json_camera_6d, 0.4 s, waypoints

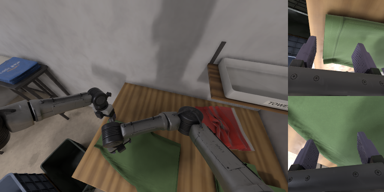R -118 245 528, 1 58 81, 84 -45 32, 77. L -219 127 624, 5 71 70, 95 18 -25, 71. Base. Camera 665, 0 -61 -80
{"right": {"position": [-0.118, 0.245, 0.528], "rotation": [-0.549, -0.677, 0.491, 0.836, -0.449, 0.316], "gripper": 0.077}, "left": {"position": [-0.219, 0.127, 0.624], "rotation": [0.299, -0.680, 0.669, 0.953, 0.177, -0.246], "gripper": 0.071}, "base": [0.000, 0.000, 0.000]}

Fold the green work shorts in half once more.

{"right": {"position": [-0.166, 0.251, 0.536], "rotation": [-0.254, -0.801, 0.542, 0.967, -0.221, 0.127], "gripper": 0.065}, "left": {"position": [-0.218, 0.135, 0.633], "rotation": [0.299, -0.680, 0.669, 0.953, 0.177, -0.246], "gripper": 0.064}, "base": [0.000, 0.000, 0.000]}
